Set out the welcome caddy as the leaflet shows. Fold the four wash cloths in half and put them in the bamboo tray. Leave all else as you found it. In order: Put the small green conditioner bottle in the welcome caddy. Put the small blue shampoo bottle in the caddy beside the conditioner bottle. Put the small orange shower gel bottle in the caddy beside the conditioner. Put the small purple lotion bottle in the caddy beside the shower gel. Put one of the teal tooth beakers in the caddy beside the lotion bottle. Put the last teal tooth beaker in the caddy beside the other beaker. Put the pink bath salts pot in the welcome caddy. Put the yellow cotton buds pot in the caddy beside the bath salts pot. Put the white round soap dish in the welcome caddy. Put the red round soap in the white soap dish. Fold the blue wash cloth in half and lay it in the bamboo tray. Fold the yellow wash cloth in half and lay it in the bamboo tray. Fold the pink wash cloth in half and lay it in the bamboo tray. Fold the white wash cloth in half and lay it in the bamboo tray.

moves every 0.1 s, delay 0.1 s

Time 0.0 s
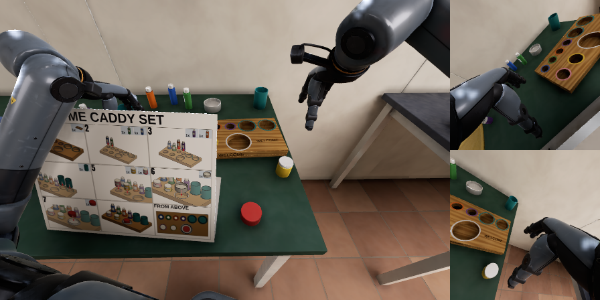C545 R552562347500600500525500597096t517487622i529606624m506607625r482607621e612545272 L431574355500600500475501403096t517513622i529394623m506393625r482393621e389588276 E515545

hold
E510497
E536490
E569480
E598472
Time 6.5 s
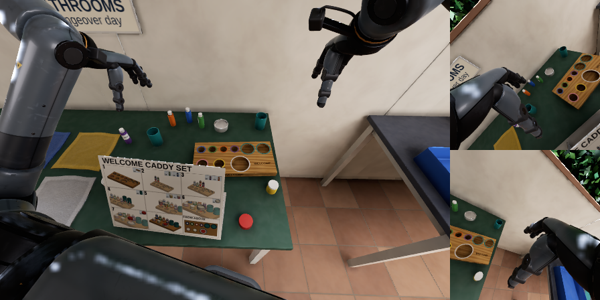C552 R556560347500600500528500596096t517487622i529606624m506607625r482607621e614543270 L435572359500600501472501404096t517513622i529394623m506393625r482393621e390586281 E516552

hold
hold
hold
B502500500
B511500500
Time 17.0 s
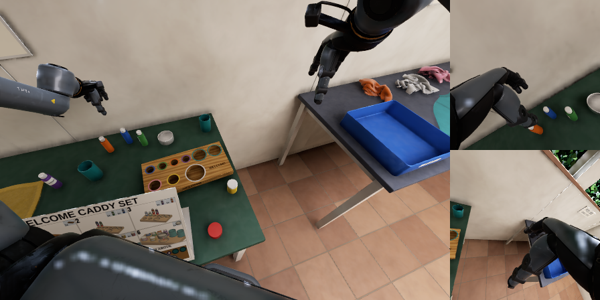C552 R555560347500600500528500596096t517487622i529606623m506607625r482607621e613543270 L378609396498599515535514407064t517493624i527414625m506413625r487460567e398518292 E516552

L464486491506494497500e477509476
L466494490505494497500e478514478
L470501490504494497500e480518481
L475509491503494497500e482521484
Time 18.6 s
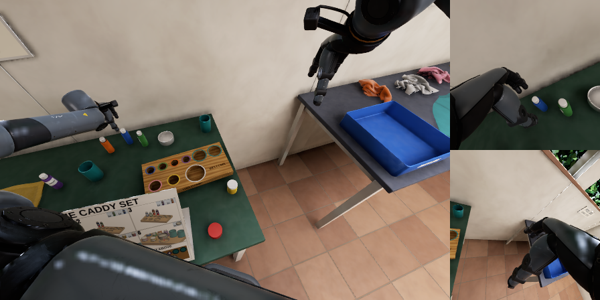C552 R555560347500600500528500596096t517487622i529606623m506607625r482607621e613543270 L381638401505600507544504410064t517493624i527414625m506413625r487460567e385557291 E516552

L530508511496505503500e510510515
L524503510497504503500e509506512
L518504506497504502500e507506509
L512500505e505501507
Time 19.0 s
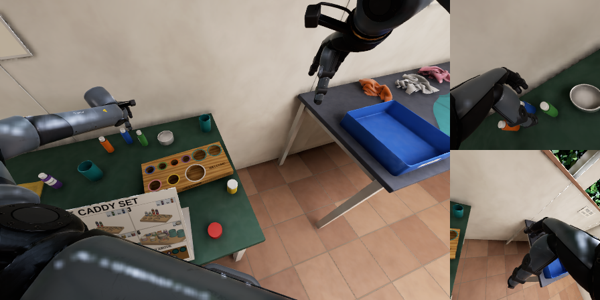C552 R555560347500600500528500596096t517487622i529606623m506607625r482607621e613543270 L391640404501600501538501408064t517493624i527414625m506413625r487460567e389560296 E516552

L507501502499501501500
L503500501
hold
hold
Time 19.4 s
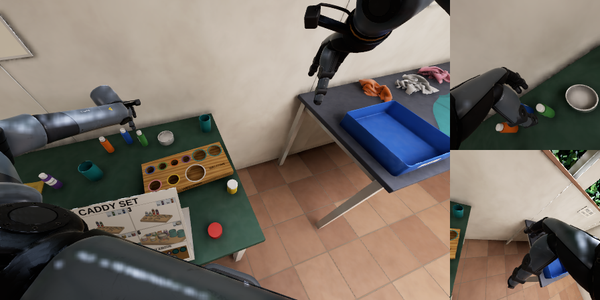C552 R555560347500600500528500596096t517487622i529606623m506607625r482607621e613543270 L393641405500600500537500407064t517493624i527414625m506413625r487460567e390561298 E516552

hold
L500504499m500501500
L500510499t500498500i500502500m500502500
L500517500t500495500i500503500
L500522500t500499500m500502500
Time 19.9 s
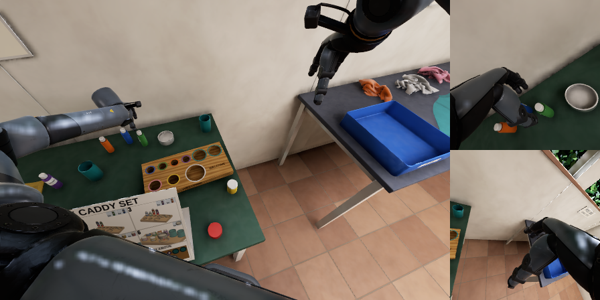C552 R555560347500600500528500596096t517487622i529606623m506607625r482607621e613543270 L394643405500600500537500407062t517492624i527415625m506414625r487460567e391562298 E516552

L501524500t500497500i500502500m500502500
L500524500t500489499i500506500m500507499r500500498
L500524499501500499500t499500500i500501500m500501500r500501500
L501524499t500492500i500505500m500505500r500500499
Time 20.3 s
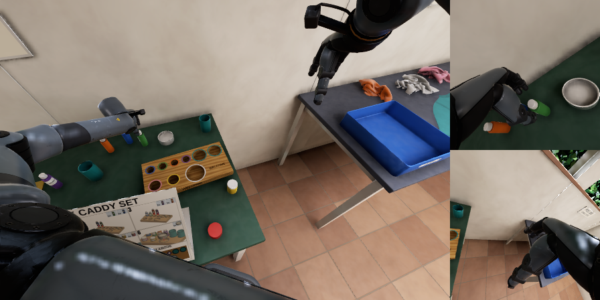C552 R555560347500600500528500596096t517487622i529606623m506607625r482607621e613543270 L394655405500600500537500407049t517485623i527420625m506419624r487460566e394570300 E516552

L501523500t500502500i500501500m500501500r500500501
L500522500t500499500i500502500m500502500
L500518500t500502500
L500513500
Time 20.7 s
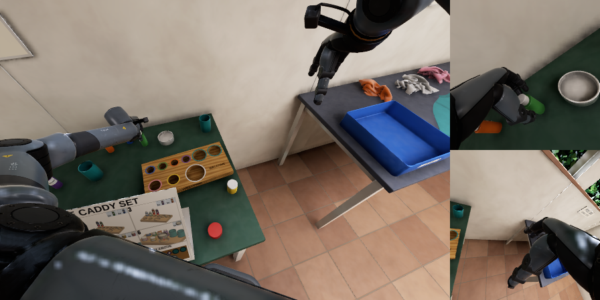C552 R555560347500600500528500596096t517487622i529606623m506607625r482607621e613543270 L394664405501600500536500407048t517485624i526421625m506421624r487460567e398576301 E516552

L500507499
L500502499
hold
hold
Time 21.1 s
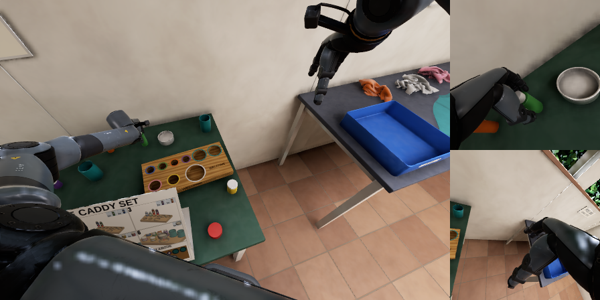C552 R555560347500600500528500596096t517487622i529606623m506607625r482607621e613543270 L394666405501600500537500407048t517485624i526421625m506421624r487460567e398577301 E516552

Lt500497500i500503500m500502500
Lt500492500i499508500m500508500
Lt500488500i499512500m500512500
Lt500489500i499512500m500512500
Lt500491500i500505500m500505500
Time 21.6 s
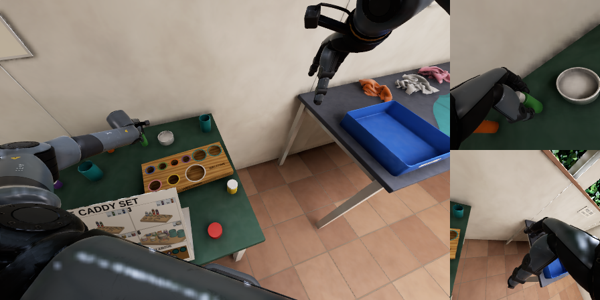C552 R555560347500600500528500596096t517487622i529606623m506607625r482607621e613543270 L394666405501600500537500407027t517475624i525432625m506432625r487460567e398577301 E516552

Lt500501500m500501500
Lt501496498i500503499m500501499r500500499
Lt501492497i500505498m500504498r500500497
Lt501487497i500506498m500505498
Lt501489498r500500497
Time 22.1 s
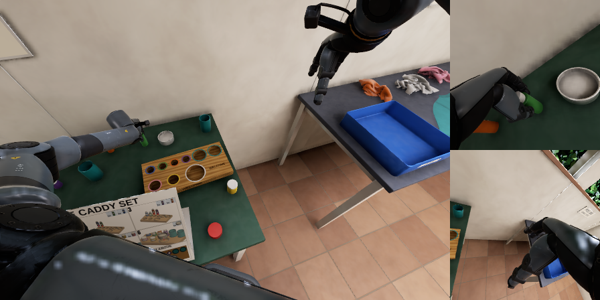C552 R555560347500600500528500596096t517487622i529606623m506607625r482607621e613543270 L394666405501600500537500407025t517475623i525433624m506433624r487460565e398577301 E516552

Lt501489498r500500497
Li500506499r500500497
Lr500500497
L500499500
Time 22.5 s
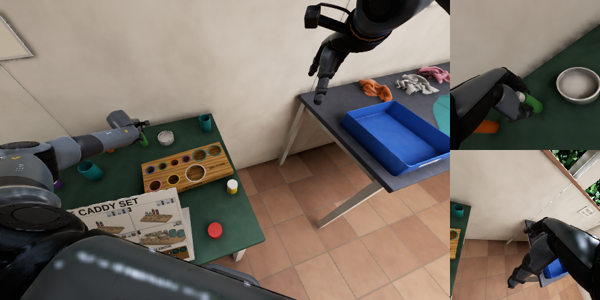C552 R555560347500600500528500596096t517487622i529606623m506607625r482607621e613543270 L394666405501600500537500407025t517474623i525433625m506433624r487460561e398577301 E516552

L500495500r500499497
L500490500
L500485500
L500481500r500499499
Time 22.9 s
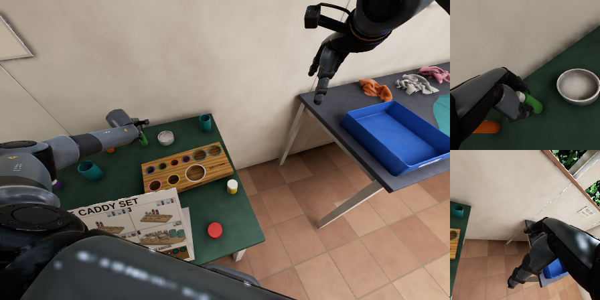C552 R555560347500600500528500596096t517487622i529606623m506607625r482607621e613543270 L394663405501600501536500407025t517474623i525433625m506433624r487459558e397575300 E516552

L500477499e490482497
L501475498
L504477494499500501500
L510480490
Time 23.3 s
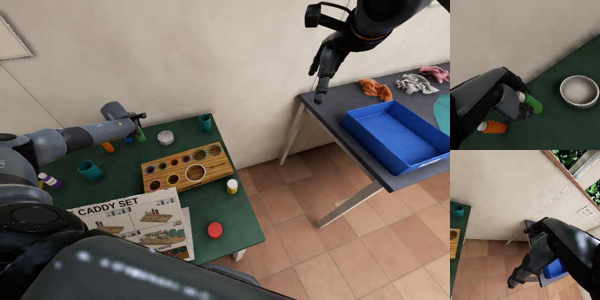C552 R555560347500600500528500596096t517487622i529606623m506607625r482607621e613543270 L394655405500600501537500407025t517474623i525433625m506433624r487458557e394569299 E516552

L515488483
L518495477
L520498475
L521499475
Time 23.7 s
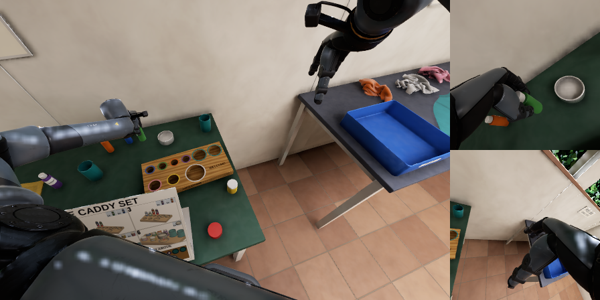C552 R555560347500600500528500596096t517487622i529606623m506607625r482607621e613543270 L400649398499600500536500407025t517474623i525433625m506433624r487458557e389563295 E516552

L522499475
L522499474
L522499474
L522500474
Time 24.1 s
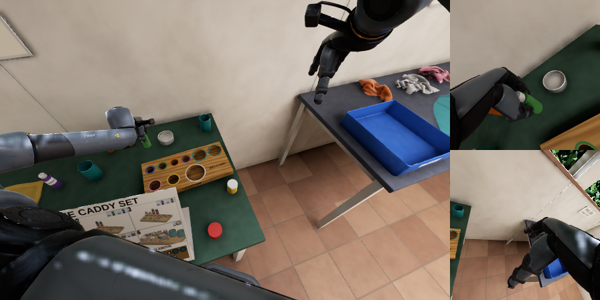C552 R555560347500600500528500596096t517487622i529606623m506607625r482607621e613543270 L410649386499600500536501407025t517474623i525433625m506433624r487458557e385559289 E516552

L521499475
L521499474
L522499474e497490495
L521500475
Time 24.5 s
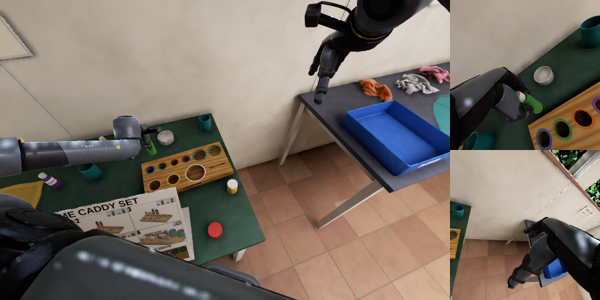C552 R555560347500600500528500596096t517487622i529606623m506607625r482607621e613543270 L418648377499600500536501407025t517474623i525433625m506433624r487458557e383557286 E516552

L518502479
L514506483
L510509489
L506511493
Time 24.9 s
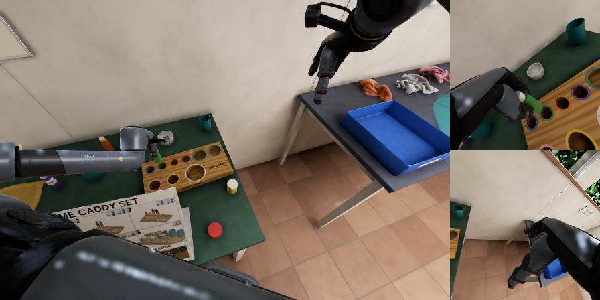C552 R555560347500600500528500596096t517487622i529606623m506607625r482607621e613543270 L426650367500600500536500407025t517474623i525433625m506433624r487458557e382556285 E516552

L503511496
L501509498
L500506499
hold
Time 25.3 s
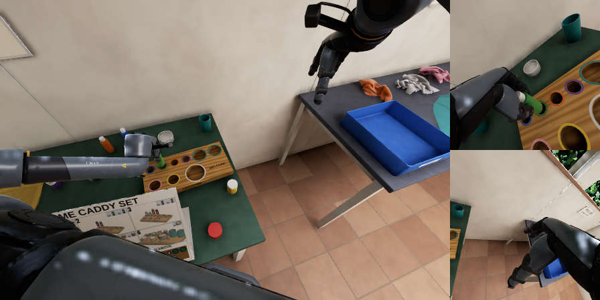C552 R555560347500600500528500596096t517487622i529606623m506607625r482607621e613543270 L428655365500600500536500407025t517474623i525433625m506433624r487458557e383560285 E516552

hold
hold
L500502501
L500504501501500499500
L501506501
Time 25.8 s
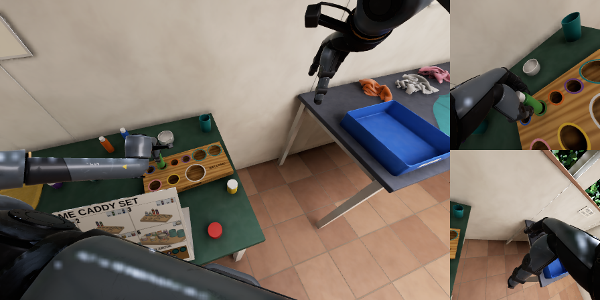C552 R555560347500600500528500596096t517487622i529606623m506607625r482607621e613543270 L428655365500600500536500407025t517474623i525433625m506433624r487458557e383561285 E516552

L500506500
L500503500
hold
hold
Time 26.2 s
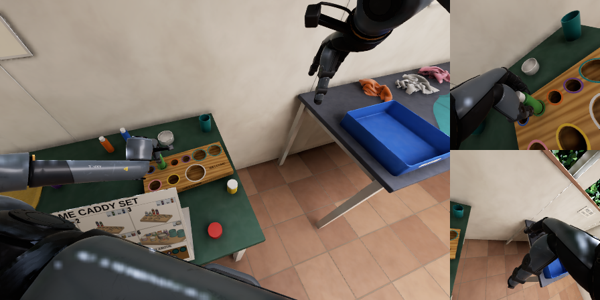C552 R555560347500600500528500596096t517487622i529606623m506607625r482607621e613543270 L428658366501600501536501407025t517474623i525433625m506433624r487458557e383562285 E516552

L501501500
L500502501
L500503500
L500503500
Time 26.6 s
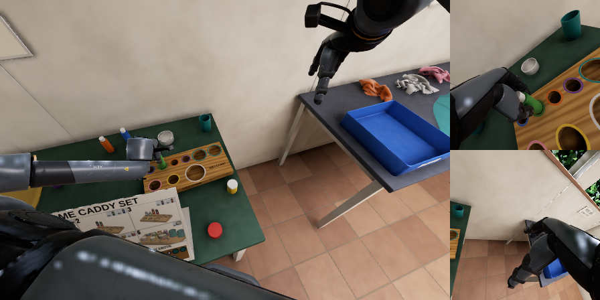C552 R555560347500600500528500596096t517487622i529606623m506607625r482607621e613543270 L428658366500600501536501407025t517474623i525433625m506433624r487458557e383563285 E516552

L500505500
L500507500
L500508499
L500507499
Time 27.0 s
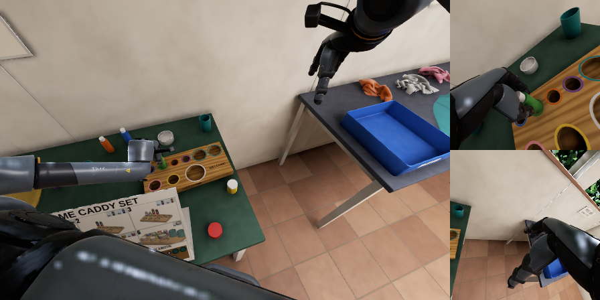C552 R555560347500600500528500596096t517487622i529606623m506607625r482607621e613543270 L428661366501600501536501407025t517474623i525433625m506433624r487458557e384565285 E516552

L500506500
L500505500
hold
hold
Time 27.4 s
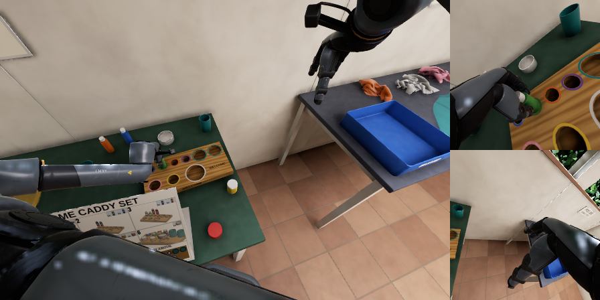C552 R555560347500600500528500596096t517487622i529606623m506607625r482607621e613543270 L428663366501600501536501407025t517474623i525433625m506433624r487458557e384567285 E516552

Lt500492498i500505499m500503499r500499499
L500501500t500497500i500502500m500501500r500500499
Lt500501500i500499500m500499500r500501500
Lt500501500i500499500m500499500r500501501
Lt500502500i500498500m500498500
Lt500502500i500497500m500497500
Lt500506500i501494500m500494500r500500501
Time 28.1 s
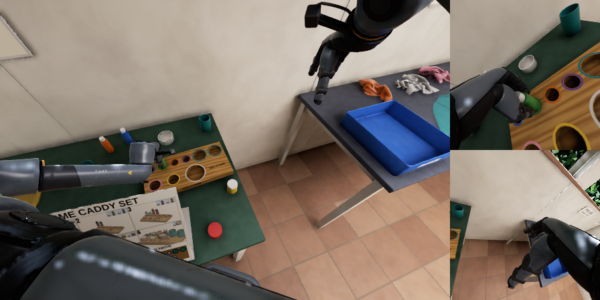C552 R555560347500600500528500596096t517487622i529606623m506607625r482607621e613543270 L428663366501600501536501407029t516476624i525431625m506431624r487458557e384567286 E516552

Lt500509500i501491500m500491500r500501505
Lr500501505
Lr500501506
Lr500500505
